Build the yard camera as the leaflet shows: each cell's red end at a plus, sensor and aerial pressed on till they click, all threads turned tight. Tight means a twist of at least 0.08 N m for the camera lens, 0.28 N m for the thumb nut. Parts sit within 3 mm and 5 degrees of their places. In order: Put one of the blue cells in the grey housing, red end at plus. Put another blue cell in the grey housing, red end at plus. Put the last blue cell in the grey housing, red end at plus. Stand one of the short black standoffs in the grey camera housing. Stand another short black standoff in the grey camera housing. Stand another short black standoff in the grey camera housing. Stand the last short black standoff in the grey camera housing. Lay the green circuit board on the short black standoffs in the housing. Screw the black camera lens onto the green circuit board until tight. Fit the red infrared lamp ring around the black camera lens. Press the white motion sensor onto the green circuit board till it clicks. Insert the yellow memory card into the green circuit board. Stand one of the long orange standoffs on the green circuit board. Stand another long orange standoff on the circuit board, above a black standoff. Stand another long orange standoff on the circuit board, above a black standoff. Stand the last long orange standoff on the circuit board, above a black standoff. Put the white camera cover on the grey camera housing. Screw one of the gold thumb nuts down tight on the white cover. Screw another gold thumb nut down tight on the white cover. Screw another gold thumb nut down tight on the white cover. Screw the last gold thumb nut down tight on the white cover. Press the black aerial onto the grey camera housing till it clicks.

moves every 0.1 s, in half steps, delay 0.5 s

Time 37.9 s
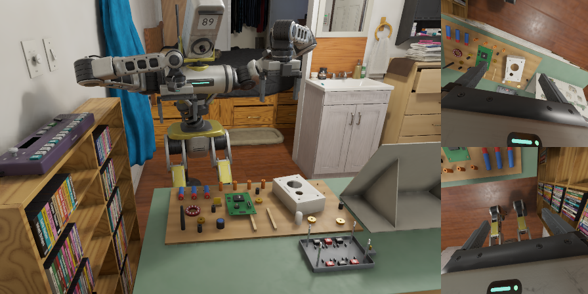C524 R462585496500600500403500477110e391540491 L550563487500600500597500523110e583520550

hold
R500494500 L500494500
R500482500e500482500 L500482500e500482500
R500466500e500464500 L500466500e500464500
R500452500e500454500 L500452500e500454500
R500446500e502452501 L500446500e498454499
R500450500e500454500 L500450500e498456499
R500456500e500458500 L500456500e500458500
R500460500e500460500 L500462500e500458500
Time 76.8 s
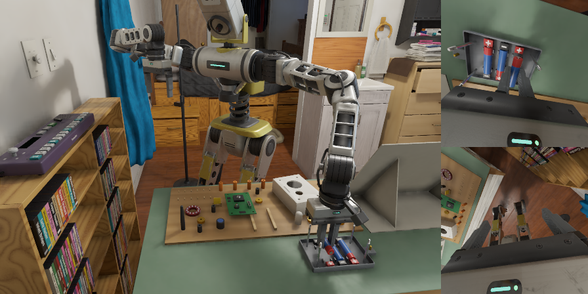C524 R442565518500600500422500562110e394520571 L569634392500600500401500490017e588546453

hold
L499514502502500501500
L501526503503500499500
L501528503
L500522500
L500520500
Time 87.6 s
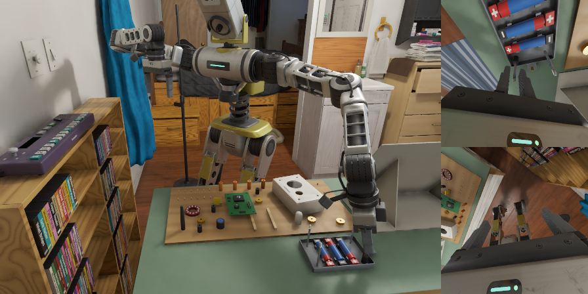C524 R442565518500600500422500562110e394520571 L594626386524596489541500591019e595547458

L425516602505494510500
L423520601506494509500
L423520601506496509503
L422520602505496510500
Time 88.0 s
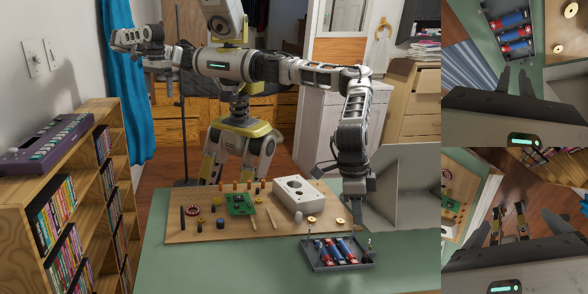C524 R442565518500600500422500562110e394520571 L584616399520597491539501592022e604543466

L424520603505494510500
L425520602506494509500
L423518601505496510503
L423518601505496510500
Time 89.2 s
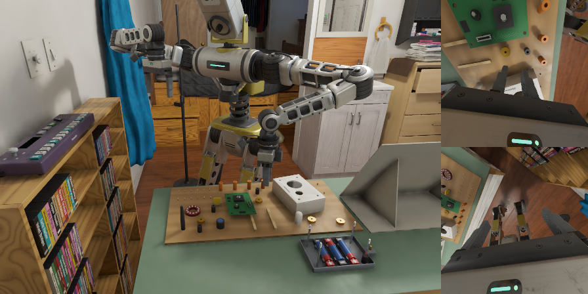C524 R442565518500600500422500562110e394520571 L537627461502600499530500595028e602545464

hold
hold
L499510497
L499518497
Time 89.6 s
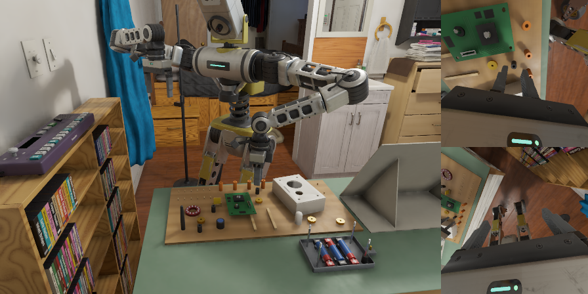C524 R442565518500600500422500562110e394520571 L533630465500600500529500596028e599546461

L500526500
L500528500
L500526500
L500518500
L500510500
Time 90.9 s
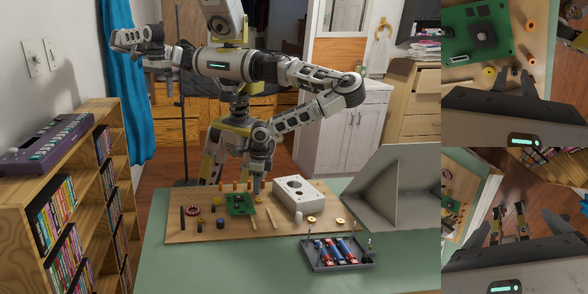C524 R442565518500600500422500562110e394520571 L533638465500600500529500596028e596548459

L500500500500500500504
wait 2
L500486500
L500470496
L509450475500502500500
L521440452
L532448425500504500500
L539462406500506500500
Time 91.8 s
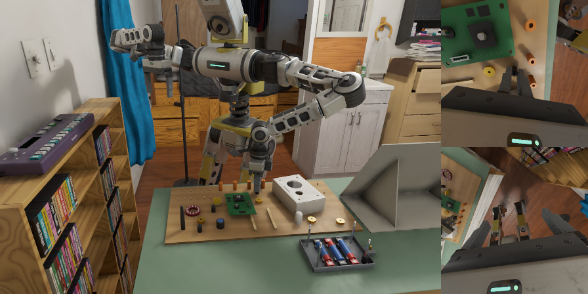C524 R442565518500600500422500562110e394520571 L533638465500600500529500596013e597548459

L544472395500506500500
L545476393498506499500
L546478392498506499500
L544478391500506500500
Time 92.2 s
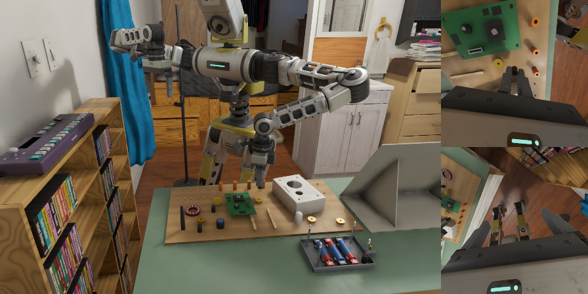C524 R442565518500600500422500562110e394520571 L536627458500600500530500595013e604544465

L543478392500506500500
L545478393498506499500
L542482398498506499500
L537490410498506499500
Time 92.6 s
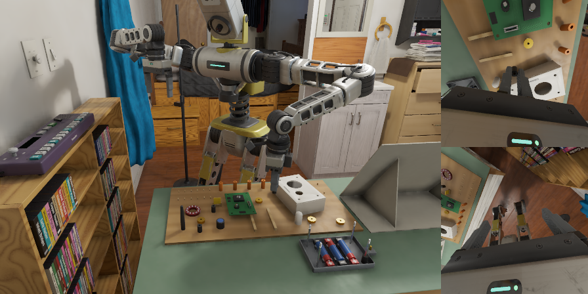C524 R442565518500600500422500562110e394520571 L546621435500600500534500594013e606543468

L527502436e475498477
L517512463498502499500e482498484
L508510484e491500492
Le498500496
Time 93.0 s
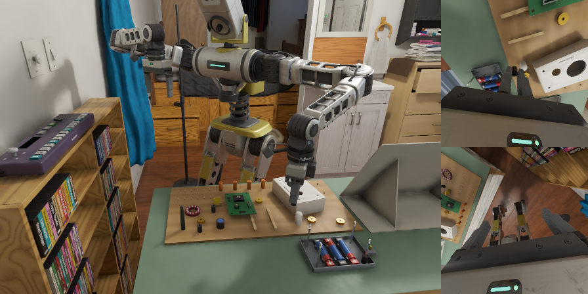C524 R442565518500600500422500562110e394520571 L555616412500600501538500592013e602543463

hold
hold
L500500500
hold
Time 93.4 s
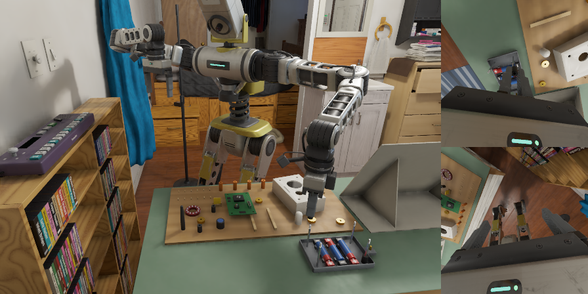C524 R442565518500600500422500562110e394520571 L560616401500600500540500592013e598543460

hold
L499512502
L499524502
L499528502
L500522500500502500500
L500512500
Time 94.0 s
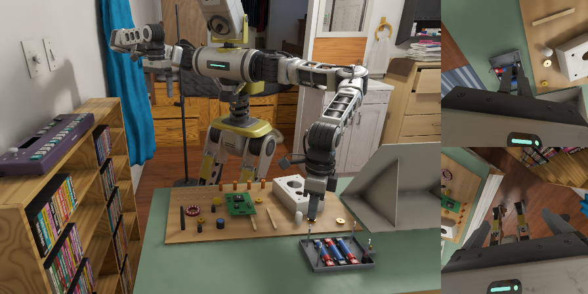C524 R442565518500600500422500562110e394520571 L561617400500600500541500591013e597543459

hold
hold
hold
L500522500
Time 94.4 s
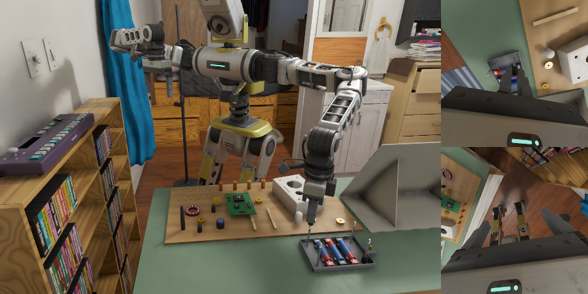C524 R442565518500600500422500562110e394520571 L560621400500600500540500591013e597543459

L500544500
L500558500
L500560500
L500552500
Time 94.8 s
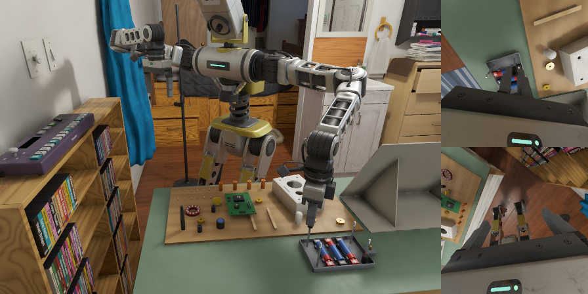C524 R442565518500600500422500562110e394520571 L560622400500600500541500591013e596544459

L500538500
L500522500500500500500
L500510500500500500510
L500504500500500500506
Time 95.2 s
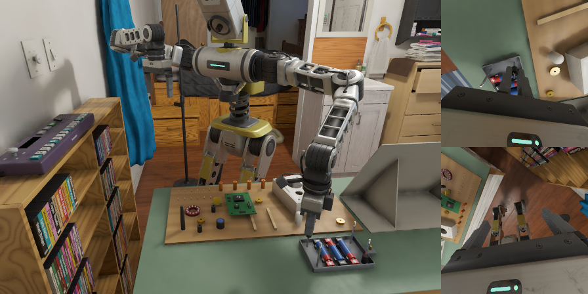C524 R442565518500600500422500562110e394520571 L560633400500600500541500591013e593547456

hold
hold
hold
hold
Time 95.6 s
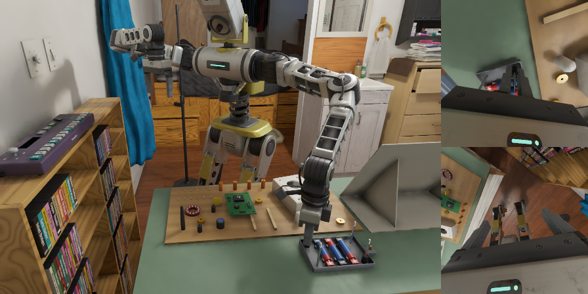C524 R442565518500600500422500562110e394520571 L560639400500600500541500591015e591549455

L500482500
L500462500
L500432500
L496410500
L472412506500504500500
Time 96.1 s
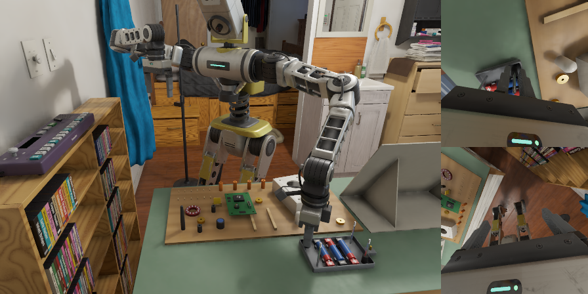C524 R442565518500600500422500562110e394520571 L560639400500600500541500591019e591549455

L445430512502508501503
L411464516501514498500
L388498523501518498500e451494466
L377516525500518500500
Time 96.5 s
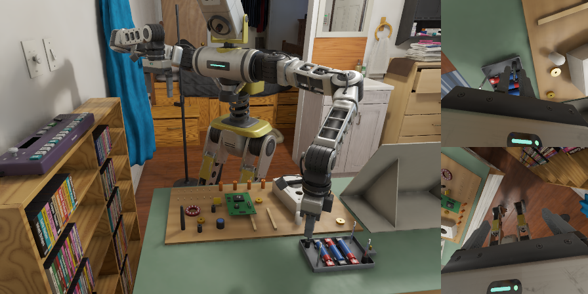C524 R442565518500600500422500562110e394520571 L560626400500600500541500591019e595545458

L376520523499518502504
L377522525500518500500
L377522525500518500500
L377522525500520500500
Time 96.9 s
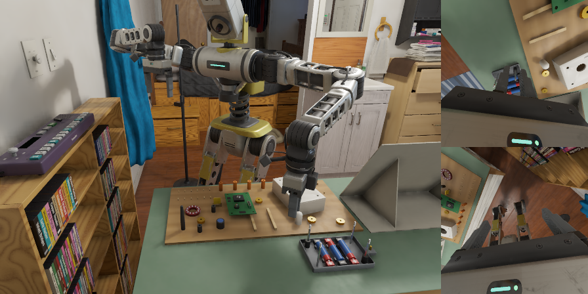C524 R442565518500600500422500562110e394520571 L546617403500600500548500588022e593544457

L378522524499520502504
L385524524499518502500
L396526521500516500500
L426526515500510500500
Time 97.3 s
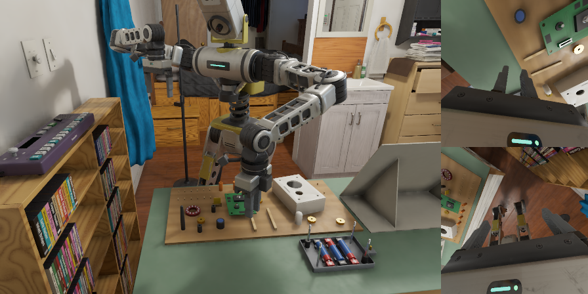C524 R442565518500600500422500562110e394520571 L516622409501600500561500579026e573545447

L459524509499506502500
L484516502
hold
L500500500
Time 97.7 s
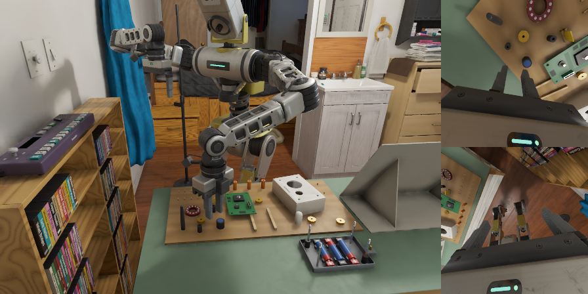C524 R442565518500600500422500562110e394520571 L491627414501600500571500570030e553549444

hold
hold
hold
L501514498e491500499
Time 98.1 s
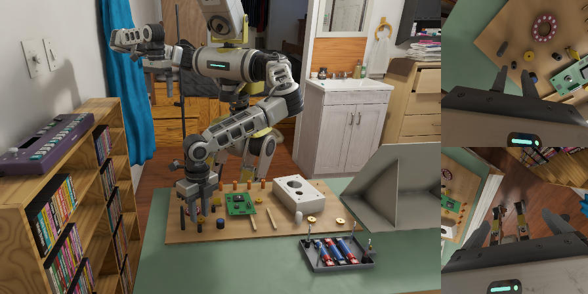C524 R442565518500600500422500562110e394520571 L486630415500600500573500568030e547552444

L501530498
L501534498
L501530498
L500520500
L500510500
